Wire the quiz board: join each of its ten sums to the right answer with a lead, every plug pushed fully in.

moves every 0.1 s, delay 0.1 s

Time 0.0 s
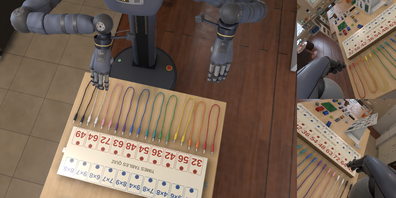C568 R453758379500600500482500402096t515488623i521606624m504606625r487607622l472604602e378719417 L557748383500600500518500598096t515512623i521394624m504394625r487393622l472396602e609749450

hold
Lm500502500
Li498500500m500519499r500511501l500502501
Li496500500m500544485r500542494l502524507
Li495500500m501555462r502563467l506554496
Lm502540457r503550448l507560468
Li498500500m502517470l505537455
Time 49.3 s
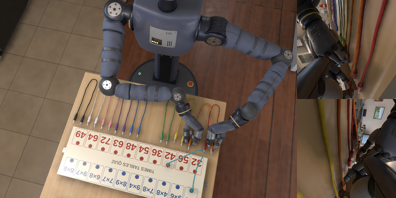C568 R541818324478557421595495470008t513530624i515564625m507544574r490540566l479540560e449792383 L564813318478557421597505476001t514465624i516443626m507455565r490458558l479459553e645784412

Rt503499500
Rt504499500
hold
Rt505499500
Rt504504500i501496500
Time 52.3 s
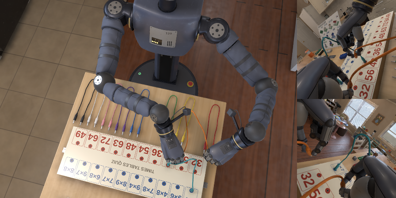C568 R523788298520595477527472408001t514535625i517557626m507544565r490542559l479541553e446776379 L552787302474597497582524553001t514465624i516443626m507455566r490458558l479459553e620784373

R475507466514517477500t502508498i501492498r500500499e500491499 L486514475525485509500t502490497i502510497m500500498l500499499
R478513470512515480500e500490499 L490520480521487507500t502489497i502511496r500499498
R481518476511513484500i501491497e503493499 L493521486518489506500t502488496i502512495m500500498l500499499
R486520483507509489500t501508498e503498499 L496521491513492505500t502489497i501511496l500500499
R491521489504506493500e501500500 L498520495507495503500t502491497i501509497
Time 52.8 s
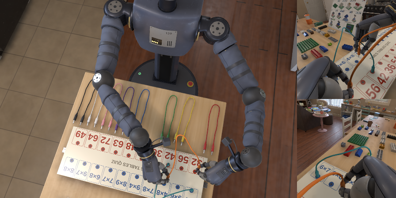C568 R511793281553584491490495401001t514535625i517557626m507544565r490542558l479541553e447771378 L545794291456584531562504578000t514465624i516443625m507455564r490457557l478458552e606784364

R495519494502503496500e500501500 L499516498503498501500t502495499i501505499
R497515497m500500501e500502500 L499511500m500500501r500500501l501501501
R499509500r500500501 L499506500i501506498m500500502
L500502500t501494498r500501502l501501502
hold
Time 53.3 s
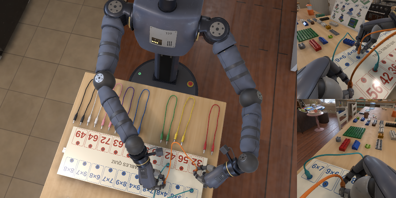C568 R508801278558581491485500401001t514535625i516556626m507544566r490542558l479541553e447772378 L544801289452581535559500581001t515465624i516443626m507455564r490457557l478459552e604787364

hold
hold
hold
hold
hold
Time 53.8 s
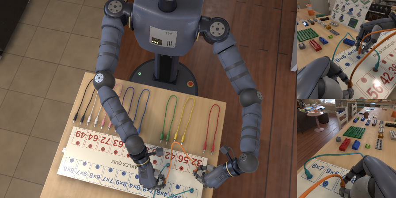C568 R508801278558581491485500401001t514535625i516556626m507544566r490542559l479541553e447772378 L544801289452581534559500581001t514465624i516442626m507455565r490458559l479459553e604787364

hold
R499501500500500501500 L500502501
R498503500e499495499 L500505501
R499504500500500501500e498494500 L500506500
R499504500e499498500 L500505500
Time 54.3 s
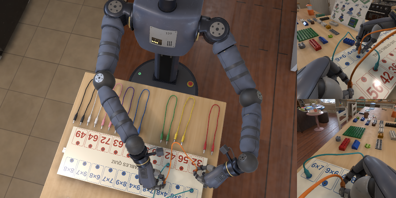C568 R508802278558581491485500401001t514535625i516556626m507544566r490542559l479541553e447771378 L544802289452581534559500581001t514465624i516442626m507455565r490458559l479459553e604787364

R500503500 L499504500
R500502500 L499503500
hold
hold
hold
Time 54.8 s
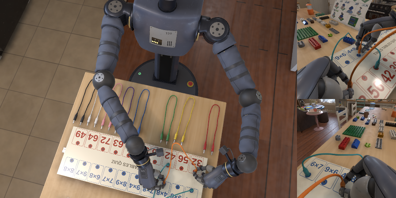C568 R508804278557582491485500401001t514535625i516556626m507544566r490542559l479541553e447770378 L544804289452581534559500581001t515465624i516442626m507455565r490458559l479459553e604788364

hold
R500502500t501510497i501491497m500500499r500501499 L500501500t500493498i501508498
R500503499i501490497e501498500 L500502500r500499499l500499499
R500503499m500501498e501495499 L500503500m500500499
Rt502512496i502488496r500500498l500501499e500495499
R500503499t502514496i503487495m500501498r500501498 L500503500t501492498i502509497r500500499l500500499
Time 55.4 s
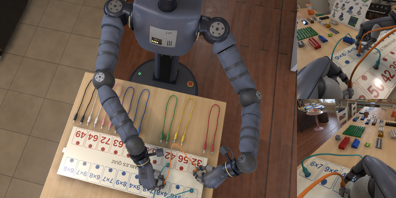C568 R508804278557582491485500401000t514535625i516556626m507544565r490542558l479541553e447769378 L544805289452581534559500581001t514465624i516443626m507455565r490457558l478459552e604788364

R500504499t502516495i503485494l500501499 Lt501490497i502511496
Rt502517494i503484493 L500503500t501488496i502512495m500500499r500500499
R501504500t502519494i502482493 Lt501486495i502513495r500499499
Rt502520493 L500503499t501484495i502514495
L500504499t501483494i502516494
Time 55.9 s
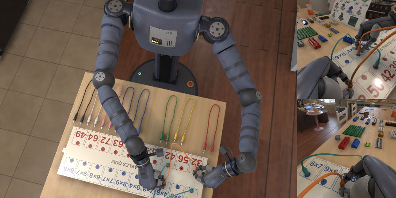C568 R508804278557581491485500401000t515535625i518556626m507545563r490543556l478542551e447769378 L544805290452581534559500581000t514465624i516443625m507455563r490457557l478459552e604789364

R500505499i502481492 L500504499
R500506499 L500505499i503517493
R501507500 L500506499l500499499
R501508500 L500507499
R500506499 L500506500
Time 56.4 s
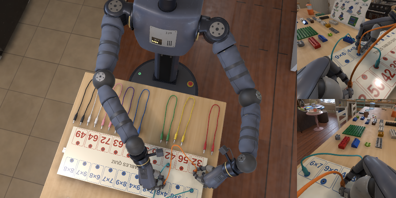C568 R508805278557582491485500401000t515536625i516556626m507545563r490543556l478542551e447770378 L544806289452581534559500581000t514464624i516443625m507455563r490457556l478458551e604789364

R500507500 L500506500
hold
L500506499
hold
hold
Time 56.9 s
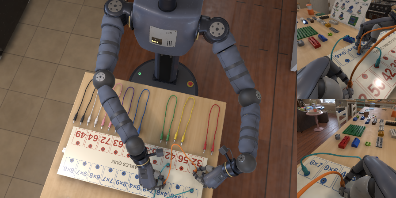C568 R508806278557581490484499401000t515536625i516556626m507545563r490543556l478542551e447770378 L544807289452581534559501581000t514464624i516443625m507455563r490457556l478458551e604789365

R500503500t501519493 L500502500t501488496i502513495
R501500500500500500500t501513495i502487495m500500502r500499501l501499501 L500499500t501496499i501504499
R502500500t500503498i500498498m500499503r500498506l501498505 L499498500t500501500i500499500
R502501501501500499500t500496500i499506500m499499509r500498508l501498507 L499498501t500502500i500498500
Rt500496500i499507500m500499505l500499504 L499498501t500503500i499497500
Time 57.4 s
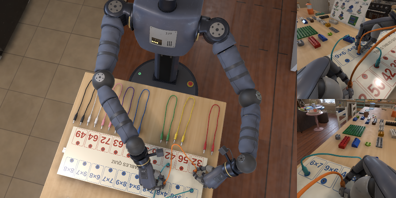C568 R508806278557581490484499401001t515535624i516557626m507545565r490542559l479541553e446770378 L544806289452581535559500581002t514465624i516442626m507455563r490457556l478458551e604789365

Rt500496500i499506500m500500503r500499504l500500502
Ri500503500m500500502r500500502l500500502
Rt500499500i500501500r500500501 Li500498500m500500502r500502503l501502503
Ri500499500m500500502 Lt501501500m500503504r500501503l500501503
Rt500504500i500496500m500500502 Lt501497501i501506500m499501511r500503509l501503508
